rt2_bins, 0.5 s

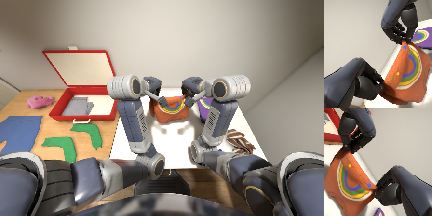R 452 -115 1042, 21 0 -98, 86 47 19, 0, tips 15 42 124, 16 60 126, 3 55 125, -13 50 122, -28 53 110. L 453 32 1042, 21 0 -98, -87 47 -19, 0, tips 16 -38 123, 22 -51 126, 2 -47 125, -12 -47 122, -28 -49 109. Base. Head 0 54. Camera 106 -1 1430, 58 0 -81, 0 -100 0

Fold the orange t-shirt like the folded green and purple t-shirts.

0 128 128 128 128 128 128 255 128 128 128 128 128 128 128 128 128 128 128 128 128 128 128 128 128 128 128 128 128 255 128 128 128 128 128 128 128 128 128 128 128 128 128 128 128 128 128 128 128 128
